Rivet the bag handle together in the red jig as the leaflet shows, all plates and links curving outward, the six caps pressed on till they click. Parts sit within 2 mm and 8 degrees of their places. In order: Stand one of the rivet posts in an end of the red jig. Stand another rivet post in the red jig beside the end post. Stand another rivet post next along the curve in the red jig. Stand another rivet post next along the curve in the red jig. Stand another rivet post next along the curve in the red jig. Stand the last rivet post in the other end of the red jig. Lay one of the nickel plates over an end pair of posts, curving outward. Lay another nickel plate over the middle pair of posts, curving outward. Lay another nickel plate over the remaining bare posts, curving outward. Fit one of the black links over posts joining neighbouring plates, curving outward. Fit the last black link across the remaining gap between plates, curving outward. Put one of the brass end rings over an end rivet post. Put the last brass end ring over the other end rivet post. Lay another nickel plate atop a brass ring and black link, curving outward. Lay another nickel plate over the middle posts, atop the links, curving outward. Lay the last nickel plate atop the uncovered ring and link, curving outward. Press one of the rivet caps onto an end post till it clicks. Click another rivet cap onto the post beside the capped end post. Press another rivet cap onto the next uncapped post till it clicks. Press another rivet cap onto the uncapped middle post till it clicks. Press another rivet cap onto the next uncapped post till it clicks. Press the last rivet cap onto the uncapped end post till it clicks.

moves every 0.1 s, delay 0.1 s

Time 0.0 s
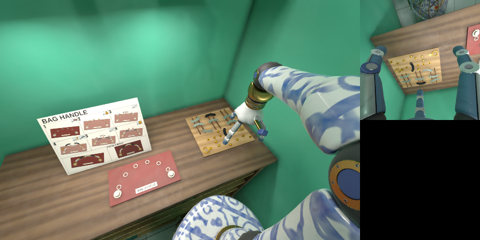C549 R561616335500600500409500542142t500418647i571541647m429541647e548532258 E524549

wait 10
R500498500t500506500i495497500m505497500
R500497500t500512500i490494500m510494500
Ri490494500m510494500
Rt500509499i491495499m509495499
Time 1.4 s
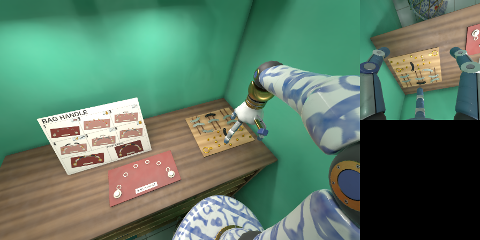C549 R561615335500600500409500542127t500429647i562536647m438536647e548532258 E524549

Rt500506500i491495500m509495500
Rt500505500i490495500m510495500
Rt500506500i490494500m510494500
Rt500507500i490494500m510494500 B500499504
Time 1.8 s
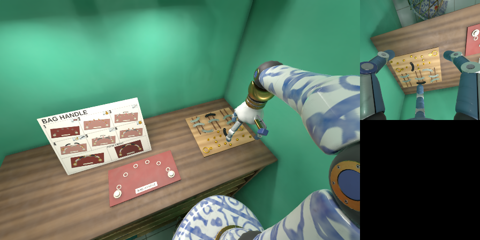C549 R561615335500600500409500542106t500436647i551530647m449530647e548532258 E524549

Rt500508500i490494500m510494500 B501497513
Rt500508500i490494500m510494500 B502495524
Rt500508500i490494496m510494496 B503493535
Rt500508500i490494492m510494492 B503491545
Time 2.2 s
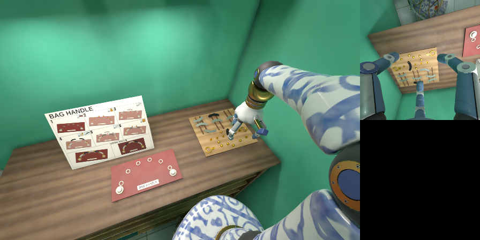C549 R561615335500600500409500542081t500446647i539523646m461523646e548532258 E524549

Rt500509500i490494488m510494488 B504489555
Rt500510498i490494489m510494489 B505487563
Rt500512493i490495493m510495493 B506485570
Rt500512489i491495497m509495497 B506484575
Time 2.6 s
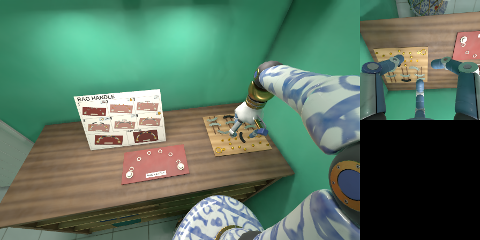C549 R561615335500600500409500542053t500458644i526515633m474515633e548532258 E524549

Rt500512488i491495499m509495499 B507484578
Rt500510492i495497500m505497500 B507484579
Rt500508496i496497500m504497500 B507484579
Rt500506499i496498500m504498500 B506484577
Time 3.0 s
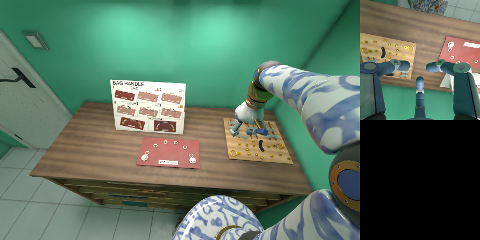C549 R561615335500600500409500542032t500472633i519511633m481511633e548532258 E524549

Rt500505500i497498500m503498500 B506485573
Rt500505500 B505486567
Rt500507500 B505488559
B504490550
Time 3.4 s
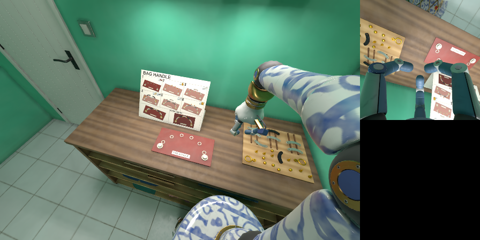C549 R561615335500600500409500542023t500478633i516509633m484509633e548532258 E524549

Rt500501499i498499499m502499499 B503492541
Rt500499500i500500499m500500499 B502494530
Rt500501500i501500500m499500500 B501496519
Ri501500500m499500500
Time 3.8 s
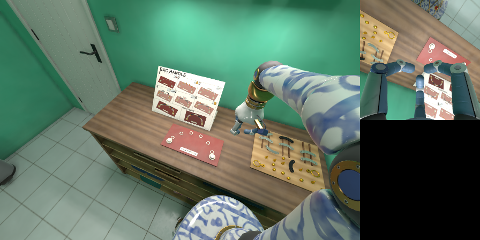C549 R561615335500600500409500542021t500480632i515509632m485509632e548532258 E524549

hold
hold
hold
E497501
E479504
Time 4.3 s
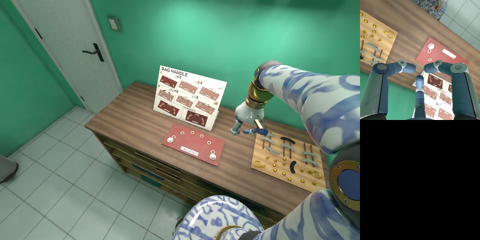C549 R561615335500600500409500542020t500482632i516509632m484509632e548532258 E524549

E449511
E418517
E400521
E404520
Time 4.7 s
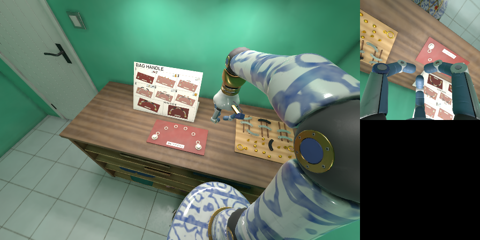C552 R530614349500600500401500515020t500482632i516509632m484509632e538530271 E508553

E430515
hold
hold
hold
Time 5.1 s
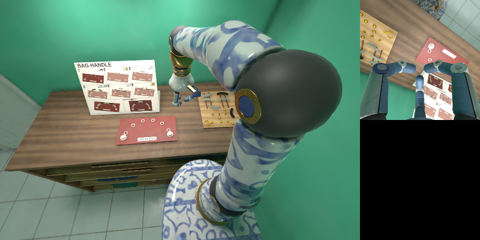C555 R501613353500600500400500492020t500482632i516509632m484509632e528530280 E495556

hold
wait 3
R502501502500501500500
R509504509500505500500
R521511521499512501500
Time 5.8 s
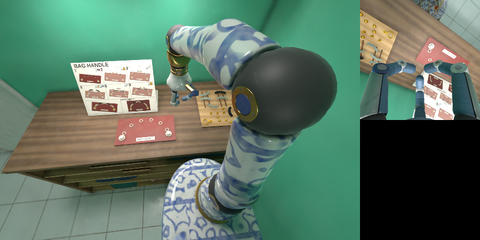C555 R501613354500600500400500492020t500482632i516509632m484509632e527530281 E494556

R538519533499520501500
R556527542499527501500e502509536
R575533545500533501500e510513543
R592539542501537501500e518517546
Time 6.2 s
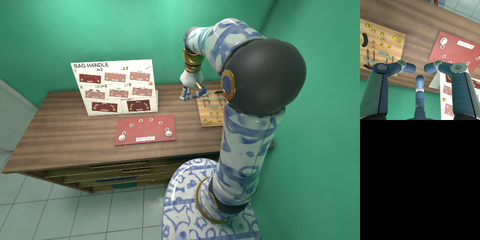C555 R520622369498600498403498525020t500482632i516509632m484509632e528534296 E494556

R606544533501539500500e526521546
R613546519501539499500e535524542
R613545505501538498500e540525535
R604542493501534498500e541524526
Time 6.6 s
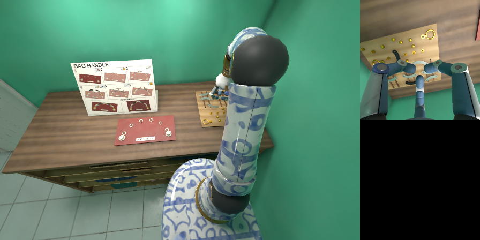C555 R565641380497600499432499573020t500482632i516509632m484509632e542544315 E494556

R588536485501528497500e538521518
R566527483500520497500
R540516487500513498500
R517507494
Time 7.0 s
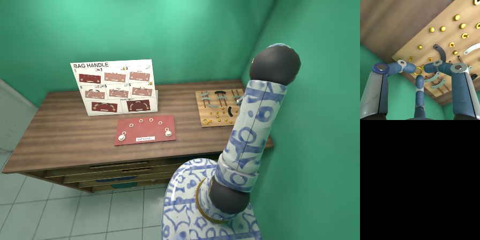C555 R598655374499600499463500593020t500482632i516509632m484509632e555552321 E494556

hold
R500500500501500499500
hold
hold
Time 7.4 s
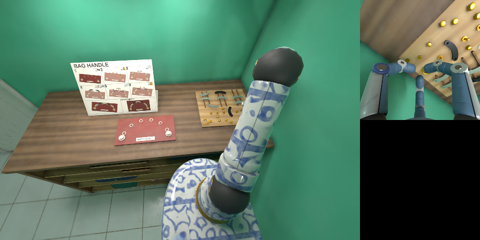C555 R601656373500600500466500594020t500482632i516509632m484509632e556552320 E494556

R500504500500501500500
R500511500500503500500
R500519500500504500500
R501525500500505500500
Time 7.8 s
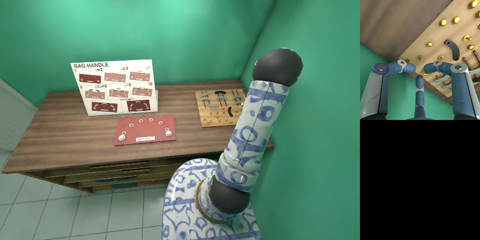C555 R601659373500600500468500595020t500482632i516509632m484509632e556554322 E494556

R501526501501504499500
R501525501501502499500t500501500i499500500m501500500
R500518500t500505500i496498500m504498500
R500511500500501500500
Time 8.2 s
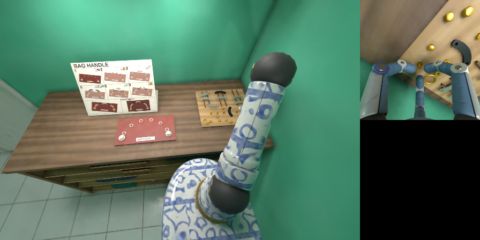C555 R601670374501600500472500596019t500482632i515509632m485509632e558558326 E494556

R500506500t500504500i496498500m504498500
R500503500t500504500i496498500m504498500
Rt500504500i496498500m504498500
Rt500504500i496498500m504498500
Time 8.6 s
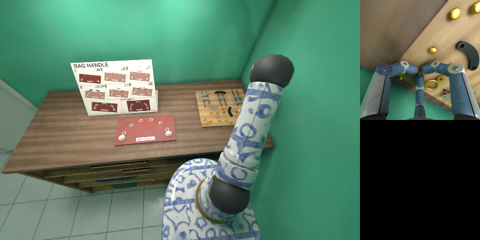C555 R601672374501600500473500596009t500488632i511506632m489506632e559559327 E494556

Rt500504500i496498500m504498500
Rt500502500i496498500m500500501
Rt500501499i498499498m502499498
Rt500503497i495497495m505497495
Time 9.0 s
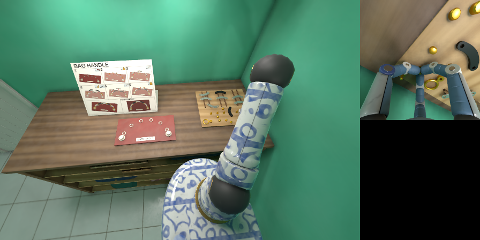C555 R601672374501600501473500596003t500491633i508505633m491505633e558559327 E494556

Rt500502497i497498496m504497496
R500494500i498498498
R500487500t500502499m503498498
R498480499t500502499
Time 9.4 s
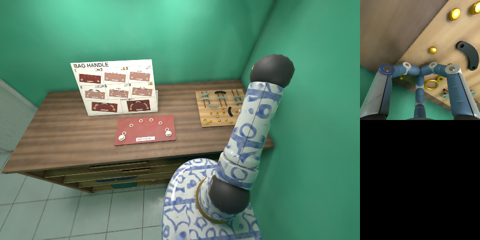C555 R601671374501600501473500596002t500491632i508504632m492504632e558558326 E494556

R495476499i497499498
R484477498
R471482496500499500500m504499498
R459489494500498500500i497498498
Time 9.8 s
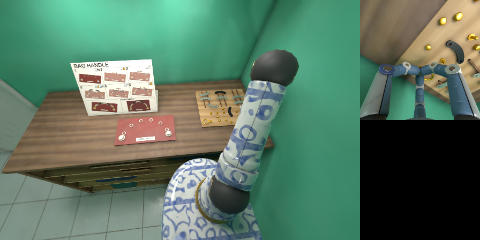C555 R596661373501600501473499596002t500491632i508505632m492504632e552551321 E494556

R452494493500498500500
R448498492499497500500t500503498m504498497
R447499491499495501500i496497497
R446500491499494501500
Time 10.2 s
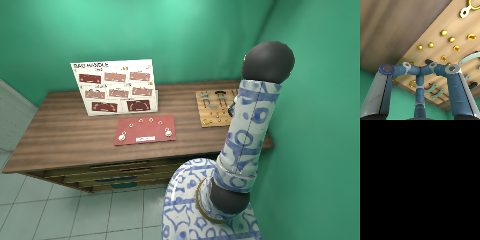C555 R576659370501600501469499595002t500491632i508505632m492505632e542544315 E494556

R446500491499494500500
R445500492500494500500
R445499492500493501500
R446499491499493501500
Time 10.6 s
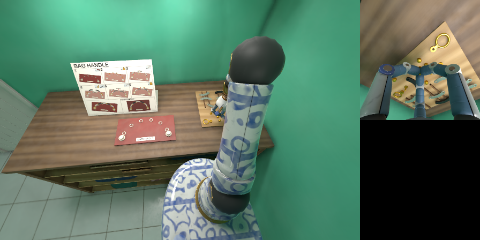C555 R552660367501600501460499592002t500491632i508504632m492504631e533540310 E494556

R446500491499493500500
R445500491500493500500
R445500491500493501500
R446500492500494501500
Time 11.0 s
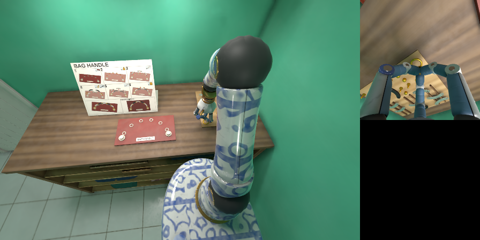C555 R528660363501600501451500587002t500491632i508504632m492505631e524539306 E494556

R446500492499493501500e478501495
R445500491499493501500
R445500491500493500500
R446500491500494500500
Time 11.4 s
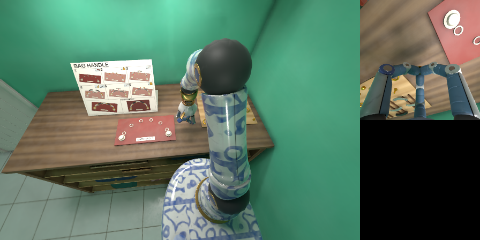C555 R505660360501600500442500582002t500491632i508504632m492505631e515540304 E494556

R446501492500494501500
R446501491500493501500
R446500491500493501500
R445500491500493501500
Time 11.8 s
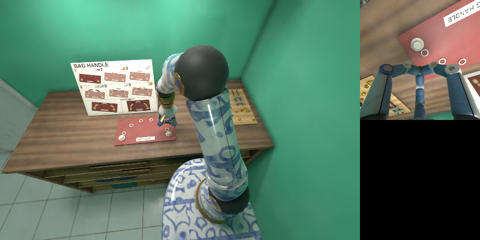C555 R481660356501600500435500576002t500491632i508504632m492505631e506542303 E494556

R446500492500493501500
R446500491500494500500
R446500491500494500500
R446501491500494501500
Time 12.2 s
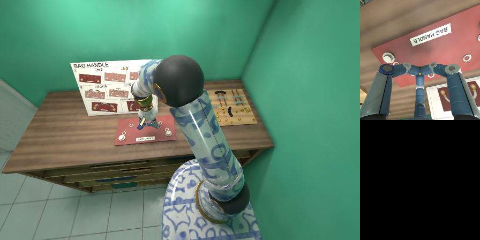C555 R457660353502600500428501569002t500491632i508504632m492505631e495548303 E494556

R446501492500495501500
R448502492500497501500
R451503492500498501500
R459507493i496498497m503497498
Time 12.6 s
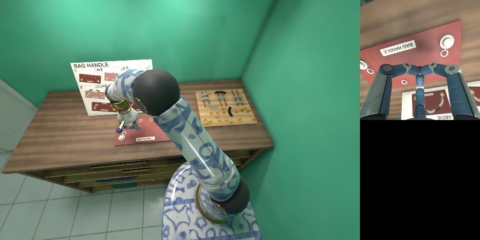C555 R435660350501600500424501564002t500491632i508504632m492505631e484556304 E494556

R469512495501499501500
R483513497
R494511500
R500508500
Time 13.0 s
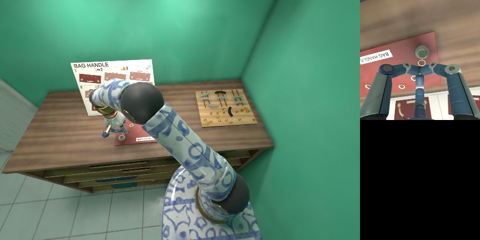C555 R423665348501600501423501563002t500491632i508504631m492504632e478563305 E494556

hold
R500501500
hold
hold
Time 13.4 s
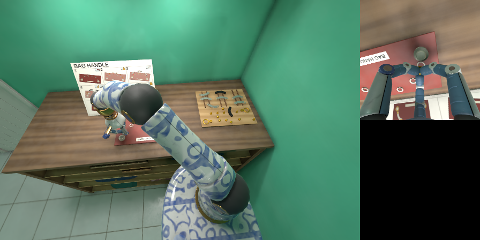C555 R423667348501600501423500563002t500491632i508504631m492504632e478563305 E494556

R500504501
R500507502
R499508503
R499507503
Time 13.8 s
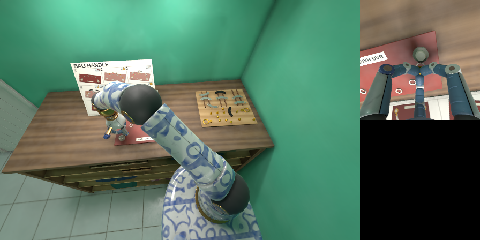C555 R423669349501600501423500563002t500491632i508504631m492504632e477565306 E494556

R500507502
R500506501
R500505500
R500503500
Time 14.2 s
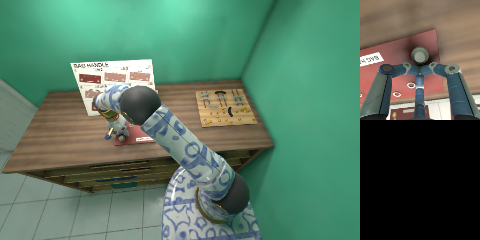C555 R423672349501600501423500563002t500491632i508504631m492504631e476566307 E494556

R500502500
R500501500
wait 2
Rt500502499i498499499m502499499
Rt500500501i499500500m501500500
Rt500499500i501500500m499500500
Rt500498500i502501500m498501500
Rt500497500m498501500
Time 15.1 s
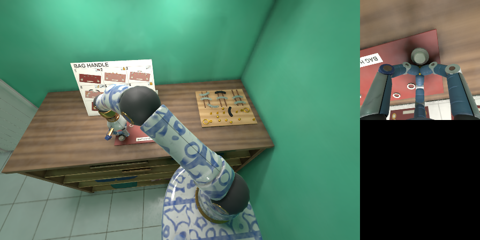C555 R423672349501600501423500563004t500490632i508504632m491505632e476566307 E494556

Rt500497500i503502500m497502500
Rt500496500i503502500m497502500
Ri503502500
Rt500497500i503502501m498502501
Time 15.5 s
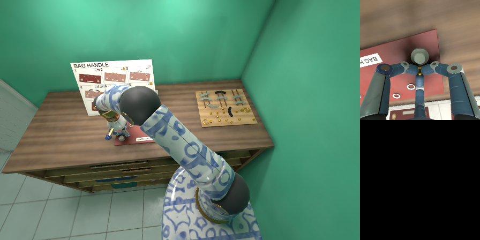C555 R423673349501600501423500563011t500486632i511506631m488506632e476567307 E494556

hold
R500495500
R500487500
R504479501t500498500i502501500m498501500
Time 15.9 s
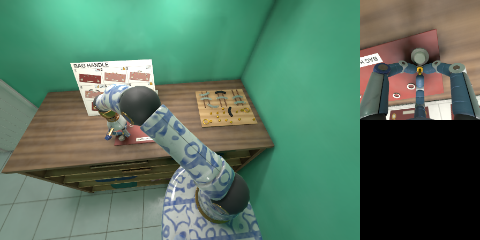C555 R423671349501600501423500563015t500484632i514508632m487508632e477565306 E494556

R510473502e510484494
R521474505i502501500m498501500e515480494
R535482508499501500500
R547490511499503500500
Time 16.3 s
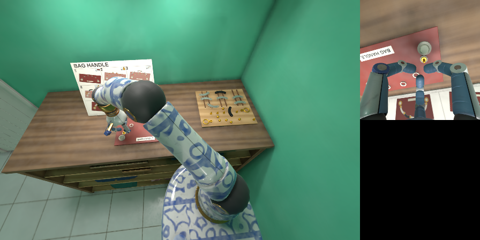C555 R429661351500600501423499563019t500482632i515508632m485509632e484557304 E494556

R552495512500504499500
R554498512500505499500
R556500512500507499500
R556500512500508499500
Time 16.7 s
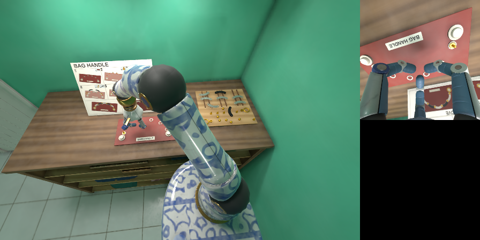C555 R452659355500600501427500569020t500482632i516509632m485509633e496548305 E494556

R556499512499509500500
R556499513499510500500
R556500513500509499500
R555500512500509499500
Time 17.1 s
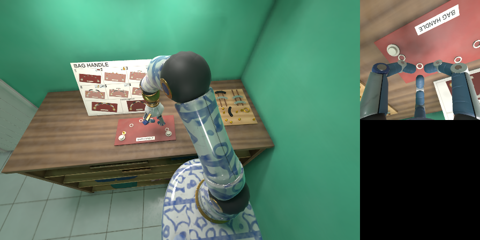C555 R476659360500600500437499578020t500482632i516509632m485509633e506544306 E494556

R556499512500509499500
R557499513500509499500
R556500513500509499500
R555500513500510500500e516499506
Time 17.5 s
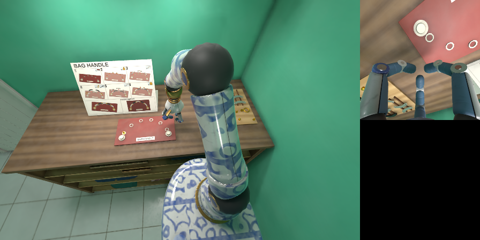C555 R500659365500600501448500586020t500482632i516509632m485509633e516542308 E494556

R556499512500510500500
R556499512500509499500
R556500513500509499500
R555500513500509499500
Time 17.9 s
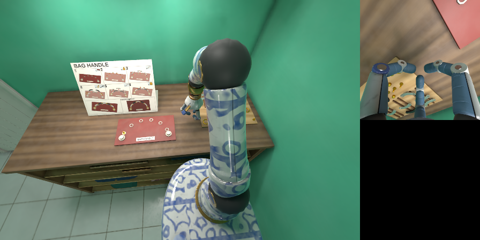C555 R524659370500600500461500592020t500482632i516509632m485509633e523542311 E494556

R556500513500509500500
R556500512500509500500
R556500512500509499500
R556500512500509499500
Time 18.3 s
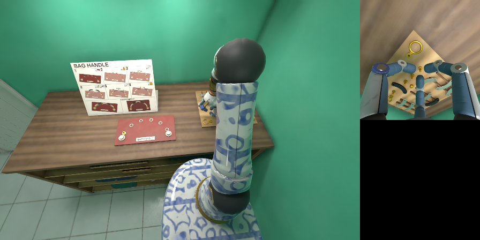C555 R549659376500600500474500596020t500482632i516509632m485509633e533545317 E494556

R556500513501508500500
R555500513501506500500
R554501512500505499500
R550502511500503499500
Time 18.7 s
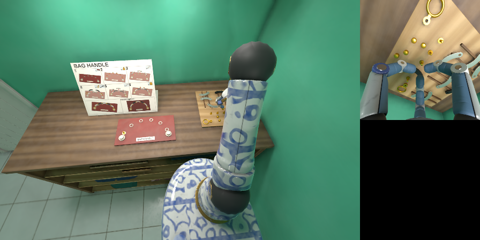C555 R573659381500600500484500599020t500482632i516509632m485509633e543551323 E494556

R542504509
R529506506501501500500
R513509503
R503508501
